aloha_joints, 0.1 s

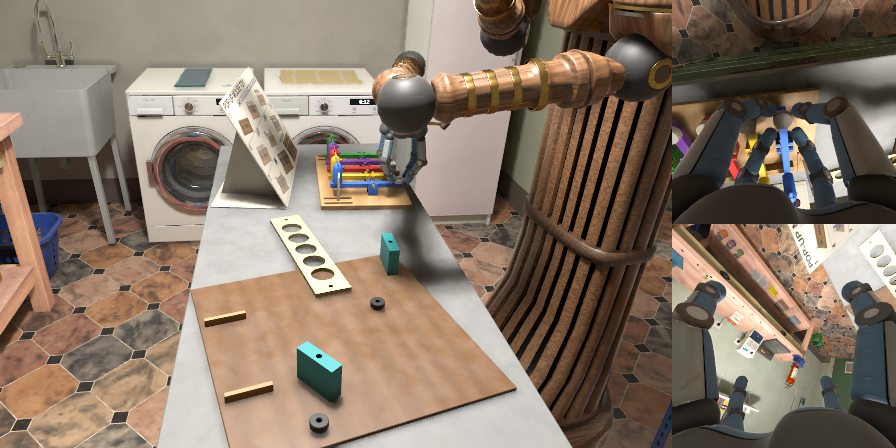R joints -51 115 59 89 -89 -96 -134, 774 -206 614, 57 3 -82, -1 100 3, 195, tips 0 -110 179, 109 0 179, 0 109 179, -109 0 179. L joints -2 82 -95 116 81 -97 59, 384 -164 72, 6 12 -99, -52 85 7, 39, tips 0 29 179, 29 0 179, 0 -30 179, -29 0 178. Torso joints 313. Base. Camera 897 1077 611, -23 -85 -46, -97 25 3
[-0.031, 1.435, -1.655, 2.025, 1.413, -1.688, 1.037, 0.20, 0.000, 0.029, 0.179, 0.029, 0.000, 0.179, 0.000, -0.030, 0.179, -0.029, 0.000, 0.178, -0.886, 2.002, 1.032, 1.555, -1.559, -1.669, -2.332, 1.00, 0.000, -0.110, 0.179, 0.109, 0.000, 0.179, 0.000, 0.109, 0.179, -0.109, 0.000, 0.179, 0.313, 0.000, 0.000, 0.000]

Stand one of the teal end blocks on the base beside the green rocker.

[0.000, 1.475, -1.611, 2.054, 1.472, -1.706, 0.979, 0.20, 0.000, 0.030, 0.179, 0.031, 0.000, 0.179, -0.001, -0.031, 0.179, -0.030, 0.000, 0.178, -0.886, 2.001, 1.032, 1.556, -1.558, -1.668, -2.333, 1.00, 0.000, -0.110, 0.179, 0.109, 0.000, 0.179, 0.000, 0.109, 0.179, -0.109, 0.000, 0.179, 0.313, 0.000, 0.000, 0.000]
